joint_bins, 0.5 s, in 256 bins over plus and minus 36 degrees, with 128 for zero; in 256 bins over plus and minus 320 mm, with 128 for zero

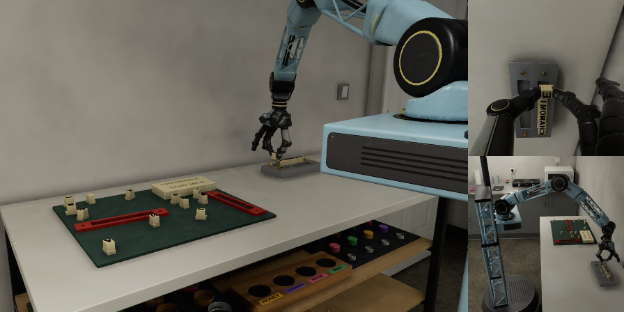R joints 29 60 -11 72 15 46 -34, 747 -477 90, 5 -1 -100, 98 -18 5, 18, tips 0 -20 176, 30 100 173, 0 21 178, -30 100 173. Torso joints 666. Base. Camera -106 765 395, 64 -74 -21, -75 -66 2

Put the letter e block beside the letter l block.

129 134 129 125 128 125 128 5 128 128 128 128 128 128 128 128 128 128 128 128 128 128 128 128
